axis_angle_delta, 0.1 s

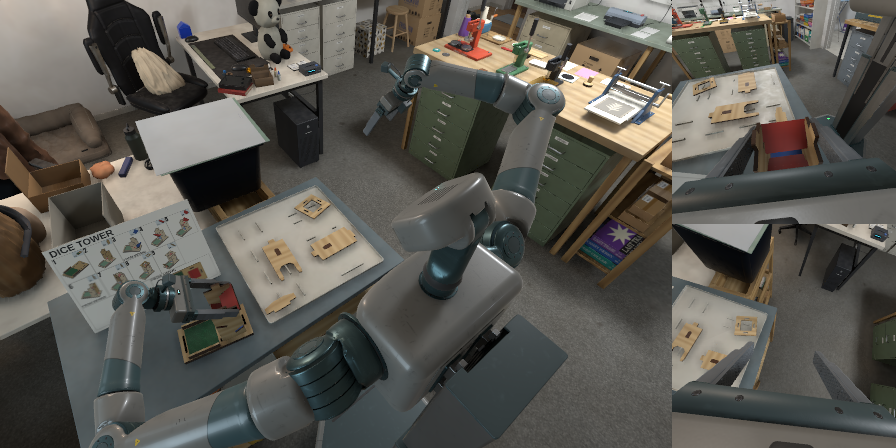R 652 -421 417, 47 1 -88, 12 -99 5, 110. L 501 275 163, -21 -80 -56, -97 21 6, 95. Base. Camera -95 356 1087, 52 -42 -75, -61 -79 2

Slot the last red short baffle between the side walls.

right position: 0.0 0.0 0.0
left position: 0.2 0.8 -0.6; rotation: 0.29 -0.96 0.02 0.3; gripper: 8.5
base: 0.0 0.0 0.0
